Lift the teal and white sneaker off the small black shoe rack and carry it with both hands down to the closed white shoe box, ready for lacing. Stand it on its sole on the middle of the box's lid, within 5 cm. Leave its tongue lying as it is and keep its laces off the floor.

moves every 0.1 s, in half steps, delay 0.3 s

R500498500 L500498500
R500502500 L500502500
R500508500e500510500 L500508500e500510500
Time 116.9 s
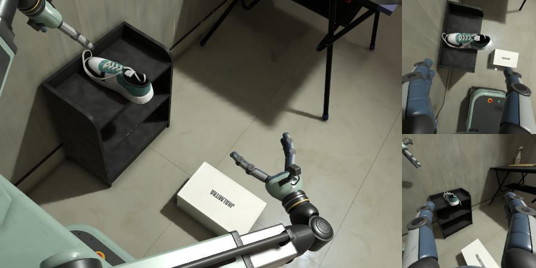C557 R562705374461507592592501539126t500425646i512574647m488574647e563693309 L431687444526590535587495450126t500575645i512426647m488426647e412639399

R500520500e500520500 L500520500e498522499
R500532500e500534500 L500532500e500532500
R500542500e500542500 L500542500e500542500
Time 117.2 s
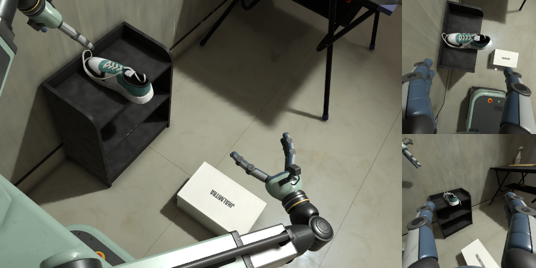C557 R562705374461507592592501539126t500425646i512574647m488574647e563693309 L431687444525590535587495450126t500575645i512426647m488426647e412639399

R500550500e500550500 L500550500e500550500
R500556500e500556500 L500556500e500554500
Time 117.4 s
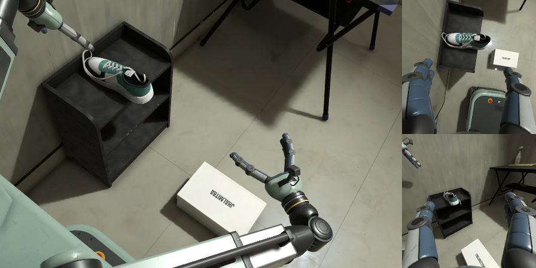C557 R562706374461507592592501539126t500425646i512574647m488574647e563694309 L431688444525590535587495450126t500575645i512426647m488426647e412640399

R500554500e500554500 L500554500e500554500
R500548500e500548500 L500548500e500550500
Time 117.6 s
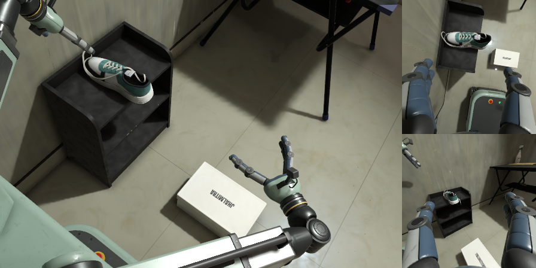C557 R562710374461507592592501539126t500425646i512574647m488574647e563698309 L431692444525590535587495450126t500575645i512426647m488426647e412643399

R500546500e500548500 L500546500e500548500
R500548500e500550500 L500548500e500550500
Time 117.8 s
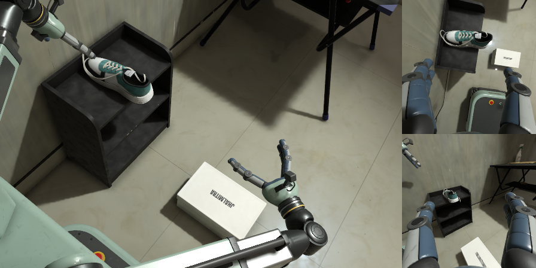C557 R562715374461507592592501539126t500425646i512574647m488574647e563702309 L431697444526590535587495450126t500575645i512426647m488426647e412648399

R500550500e500552500 L500552500e500554500
R500556500e500558500 L500556500e500558500
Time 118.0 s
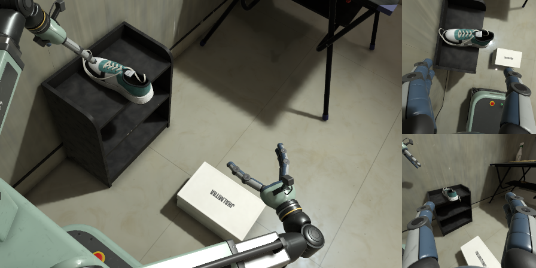C557 R562718374461507592592501539126t500425646i512574647m488574647e563707309 L431700444525590535587495450126t500575645i512426647m488426647e412652399

R500558500e500558500 L500558500e500558500
R500552500e500554500 L500552500e500552500
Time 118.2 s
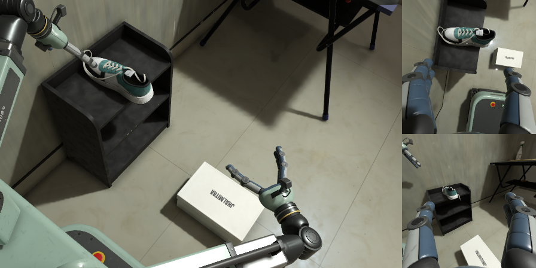C557 R562722374461507592592501539126t500425646i512574647m488574647e563711309 L431704444526590535587495450126t500575645i512426647m488426647e412657399

R500548500e500548500 L500548500e500548500
R500546500e500546500 L500546500e500546500
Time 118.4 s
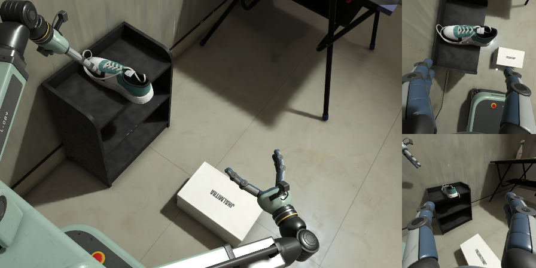C557 R562727374461507592592501539126t500425646i512574647m488574647e563715309 L431709444525590535587495450126t500575645i512426647m488426647e412661399

R500544500e500546500 L500544500e500546500
R500546500e500548500 L500546500e500550500
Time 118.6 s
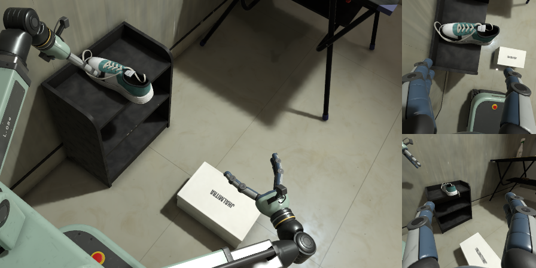C557 R562733374461507592592501539126t500425646i512574647m488574647e563720309 L431715444525590535587495450126t500575645i512426647m488426647e412666399

R500552500e500554500 L500552500e500554500
R500556500e500558500 L500556500e500558500
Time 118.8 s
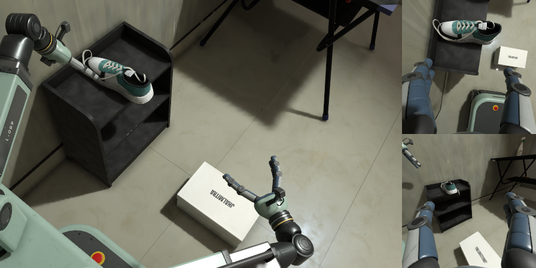C557 R561737374461507592592501539126t500425646i512574647m488574647e563724309 L431719444525590535587495450126t500575645i512426647m488426647e412670399

R500556500e500558500 L500556500e500556500
R500552500e500554500 L500552500e500554500
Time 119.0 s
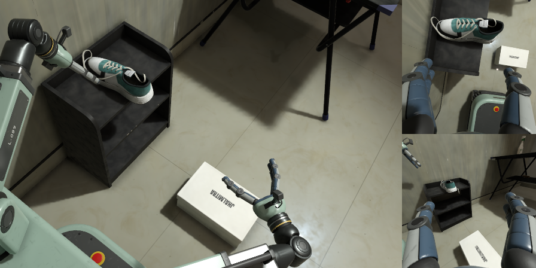C557 R562741374461507592592501539126t500425646i512574647m488574647e563728309 L431723444525590535587495450126t500575645i512426647m488426647e412674399

R500552500e500554500 L500552500e500554500
R500554500e500556500 L500554500e500556500
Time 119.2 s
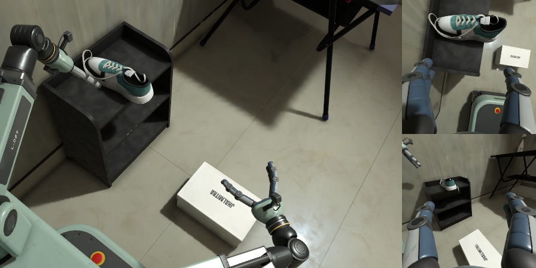C557 R562745374461507592592501539126t500425646i512574647m488574647e563733309 L431727444525590535587495450126t500575645i512426647m488426647e412679399

R500556500e500558500 L500556500e500558500
R500556500e500558500 L500556500e500558500
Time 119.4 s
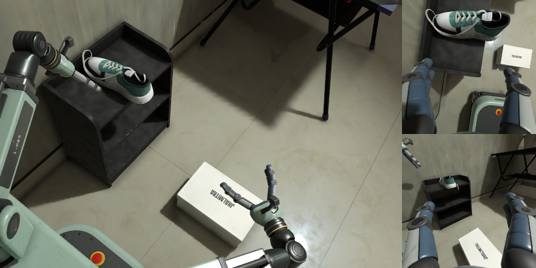C557 R561750374461507592592501539126t500425646i512574647m488574647e563737309 L431732444525590535587495450126t500575645i512426647m488426647e412683399

R500552500e500554500 L500552500e500554500
R500544500e500548500 L500544500e499548502
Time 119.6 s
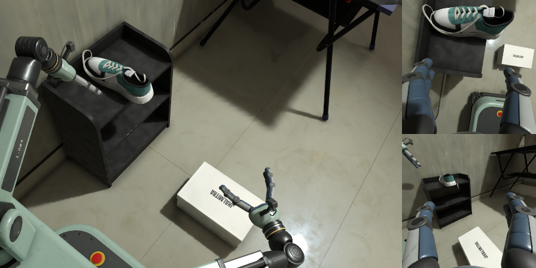C557 R562755374461507592592501539126t500425646i512574647m488574647e563742309 L431737444525590535587495450126t500575645i512426647m488426647e412688399

R500534500e500536500 L500532500e499536502
R500522500 L499520502
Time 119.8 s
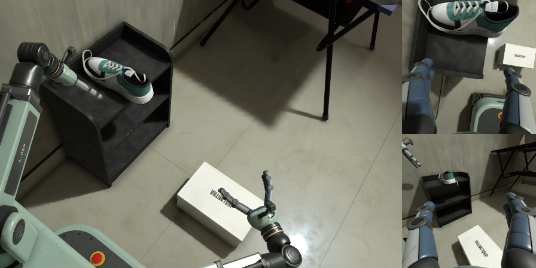C557 R561759374461507592592501539126t500425646i512574647m488574647e563747309 L431742444525590535587495450126t500575645i512426647m488426647e412693399

hold
hold
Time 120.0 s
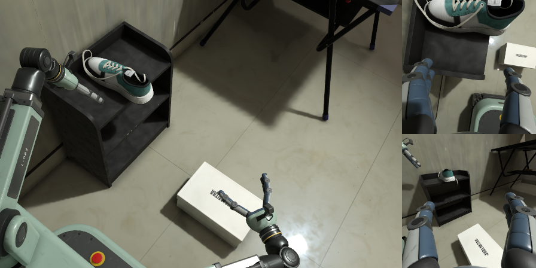C557 R562764374461507592592501539126t500425646i512574647m488574647e563751309 L431746444525590535587495450126t500575645i512426647m488426647e412697399

hold
hold
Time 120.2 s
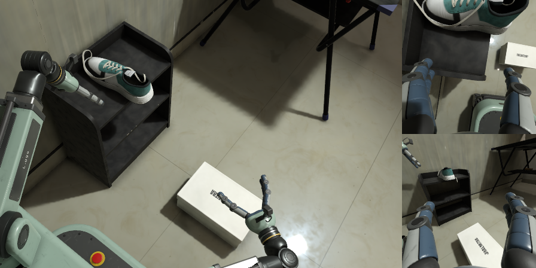C557 R562766374461507592592501539126t500425646i512574647m488574647e563754309 L431748444525590535587495450126t500575645i512426647m488426647e412699399

R491496510499500498500 L501500502502504501500
R479494523495498496500 L504500507502508501500
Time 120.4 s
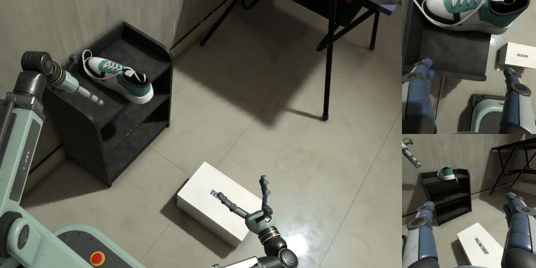C557 R562766374461507592592501539126t500425646i512574647m488574647e563754309 L431748445525590535587495450126t500575645i512426647m488426647e412700399

R459490542492496491500 L508500515504516501500
R442486558489494488500 L512500524506522502500
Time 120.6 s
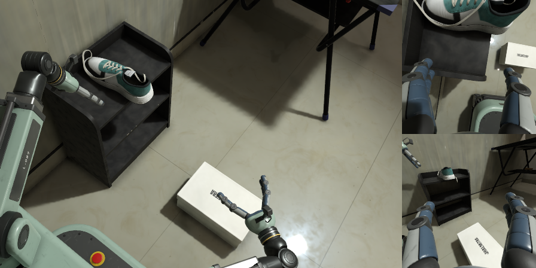C557 R562766374461507592592501539126t500425646i512574647m488574647e563754309 L431748445525590535587495450126t500575645i512426647m488426647e412700399

R424482576485494485500 L515498529510530501500
R415480588484494483500 L517498534512534501500
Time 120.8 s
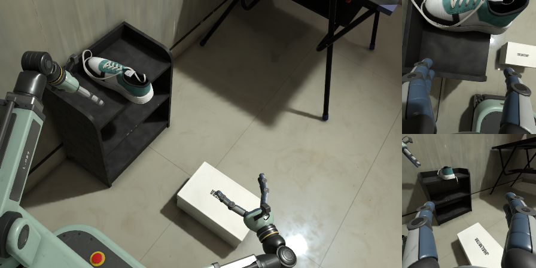C557 R560766376460509591592501540126t500425646i512574647m488574647e562753310 L431748445526590535585496448126t500575645i512426647m488426647e412700399

R407478594482494482500 L519498537512536501500
R406478596482492482500 L520498539512538501500
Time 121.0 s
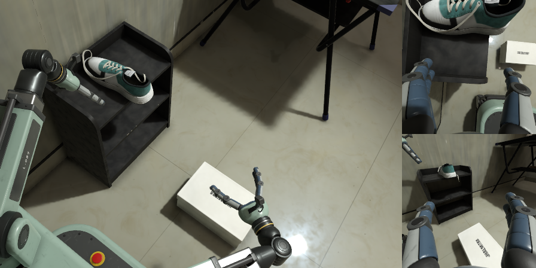C557 R555765382459513590591499541126t500425646i512574647m488574647e559751314 L433748447528589535582497442126t500575645i512426647m488426647e412700401

R404478597483492480500 L520498539512538501500
R404478597483492480500 L518498538512538501500
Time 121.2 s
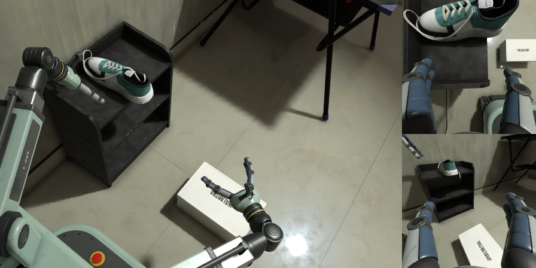C557 R547764389458520589590497543126t500425646i512574647m488574647e554746321 L434748450531588535575499434126t500575645i512426647m488426647e412700404

R404478597483492480500 L518498538512538501500
R404476597482492482500 L518498538512536501500
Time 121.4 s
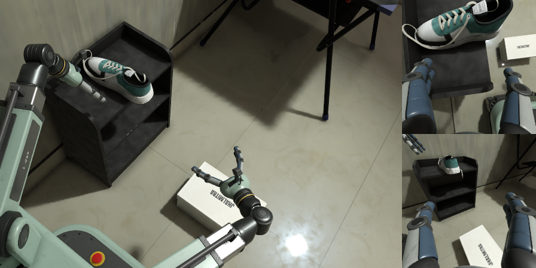C557 R540762397457527586589495546126t500425646i512574647m488574647e547742328 L436748453535587534568502426126t500575645i512426647m488426647e412700407

R404478597482492482500 L518498538512536503500
R404478597482494482500 L520498539512536503500
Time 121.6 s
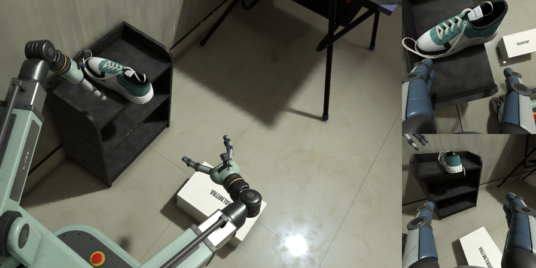C557 R532760406457534584587492548126t500425646i512574647m488574647e541737336 L438748456538586533559505419126t500575645i512426647m488426647e412701411

R404478597483494480500 L520498539512538501500
R404476597483492480500 L520498539512538501500
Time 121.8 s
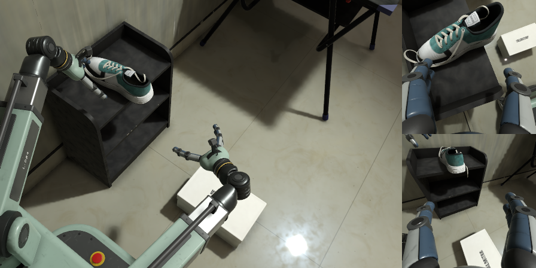C557 R524759414457541581586490551126t500425646i512574647m488574647e535732344 L439748460541585532550508414126t500575645i512426647m488426647e412701415

R404476597483492480500 L518498538512538501500
R404476597483492480500 L518498538512538501500
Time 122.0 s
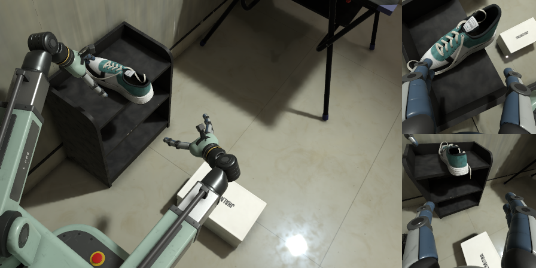C557 R518758420457546578584489553126t500425646i512574647m488574647e529728352 L441748462543585531543511410126t500575645i512426647m488426647e412701419

R404478597482492482500 L518498538512538501500
R406478596482492482500 L521498537510536501500
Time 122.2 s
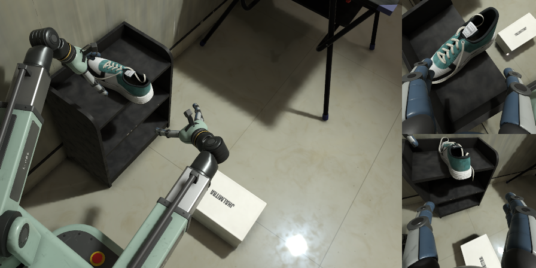C557 R510756429459552575583487555126t500425646i512574647m488574647e522724361 L442748465546584529532514406126t500575645i512426647m488426647e412701423

R412480591482494482500 L519498535510534503500
R418480583486494484500 L518496532510532503500
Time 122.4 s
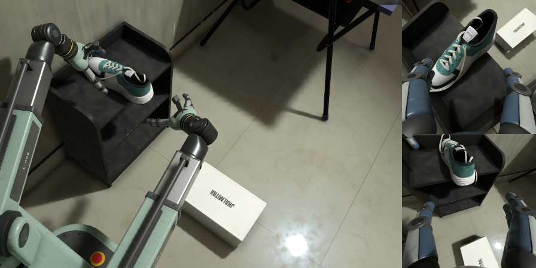C557 R502755437460558571581486558126t500425646i512574647m488574647e516719371 L444748469549583526522517404126t500575645i512426647m488426647e412701428

R431484568487494486500 L513496527508526502500
R445486555491496489500 L512498522508522500500
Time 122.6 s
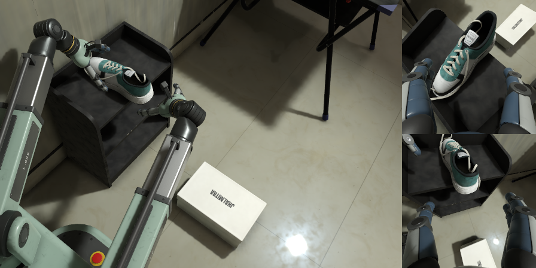C557 R494753445461564566578485560126t500425646i512574647m488574647e509715381 L446748472551583523511520403126t500575645i512426647m488426647e412701433

R459490540492498491500 L510498515506516500500
R471492529495498495500 L507498510504512499500
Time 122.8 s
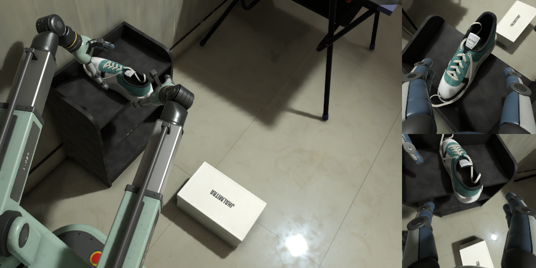C557 R485751454464570562576484563126t500425646i512574647m488574647e503711390 L448748475553583520499524403126t500575645i512426647m488426647e413701437

R485494516
L501498502
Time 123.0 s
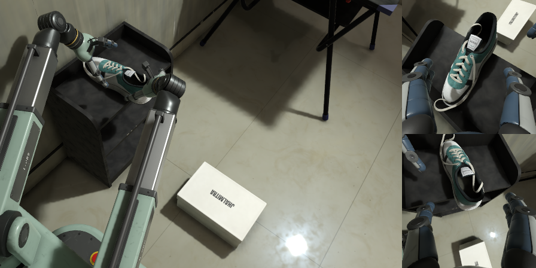C557 R482751458465572559575483564126t500425646i512574647m488574647e498709397 L448748476554582519495525403126t500575645i512426647m488426647e414701440

hold
hold
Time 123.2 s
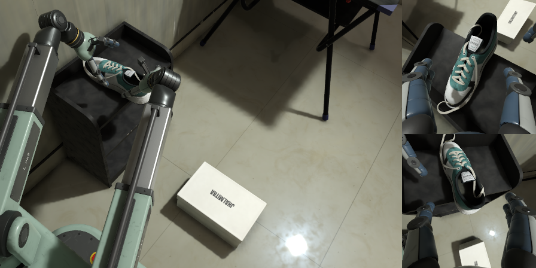C557 R479750461466575558574483565126t500425646i512574647m488574647e495707401 L449748478555582517490527404126t500575645i512426647m488426647e414701442

R500498500
hold
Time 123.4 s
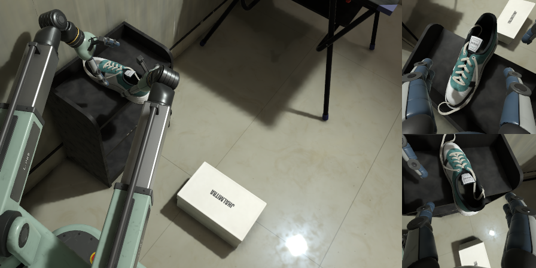C557 R478750462466575557574483565126t500425646i512574647m488574647e494707402 L449748478555582517490527404126t500575645i512426647m488426647e414701443

R500496500
L501496498
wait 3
R496508505t500505500i500494500m500494500 L498510506t500495500i500505500m500505500
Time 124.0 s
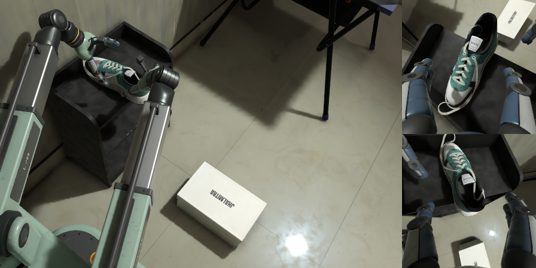C557 R478750462466575558574483565126t500425646i512574647m488574647e494707402 L449748478555582517490527404126t500575645i512426647m488426647e414701443

R492520512t500512500i500488500m500488500 L497524512
R486542521500498500500t500508500i500496500m500496500 L495546519500498500500t500495500i500505500m500505500
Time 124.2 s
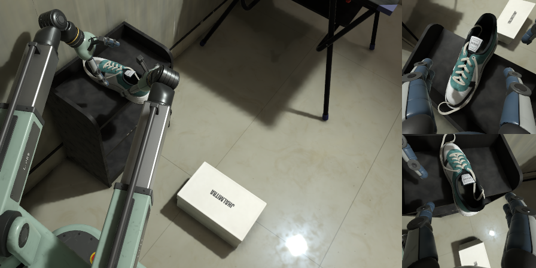C557 R478750462466575558574483565126t500425646i512574647m488574647e494707402 L449747478555582517490527404126t500575645i512426647m488426647e414701443

R484556527t500509502i500495501m500495501 L496562522t500496500i500504500m500504500
R483566524t500500499i500497500m500497500 L498572520t500497501i500503501m500503501
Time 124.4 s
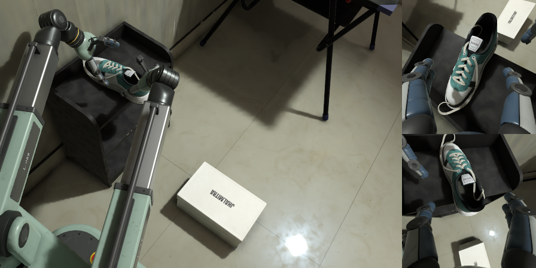C557 R478750462466575558574483565124t500428646i512570647m488570647e494707402 L449748478555582517490527404126t500572646i512429647m488429647e414701443

R485566523500498500500t500500499i500497499m500497499 L503574518500498500500t500486503i500511502m500511502
R489560516t500500499i500498499m500498499 L505564512t500496501i500504501m500504501
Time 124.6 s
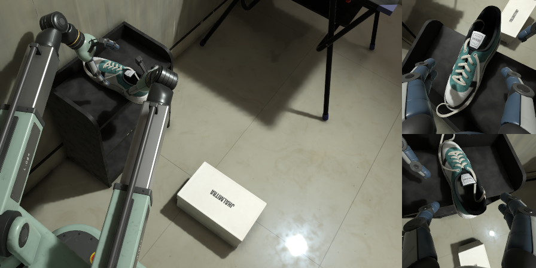C557 R477754464466575557574483566114t500435646i512566647m488566647e494709404 L449752480555582517490527404120t500569646i512432647m488432647e413704444

R492550512t500512502i500492501m500492501 L506552508t500486502i500512502m500512502
R496536507t500501500i500500499m500500499 L505538504t500506497i500495498m500495498
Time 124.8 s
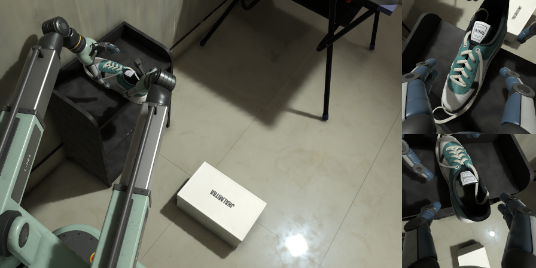C557 R475760466466575557573483566109t500437646i512562647m488562647e493714406 L449759482555582517491527404116t500567646i512434647m488434647e413709446

R496524505i500501499m500501499 L504526501t500507498i500494498m500494498
R499514502i500504499m500504499 L502516499m500493498
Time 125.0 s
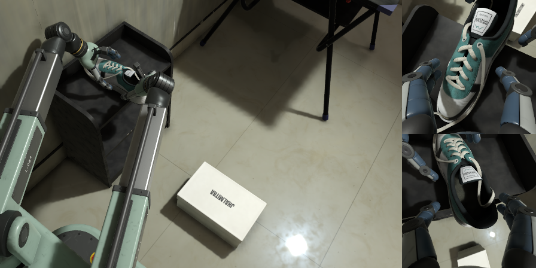C557 R474765468465575557573483566108t500437646i512561647m488561647e492718408 L449764483555582518491527404104t500561648i512439648m488439648e413714447

Ri500502500m500502500 Lt500504499m500496499
hold
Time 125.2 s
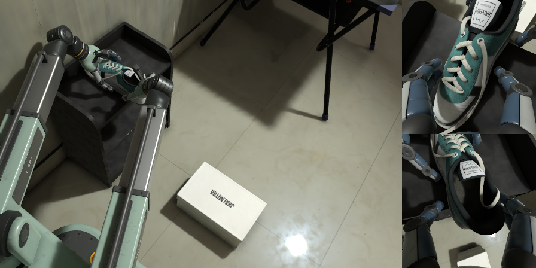C557 R474768468465575557573483566101t500441647i512559647m488559647e491722409 L450767483555582518491527404104t500560647i512440648m488438648e414717447

Lm500501500
hold
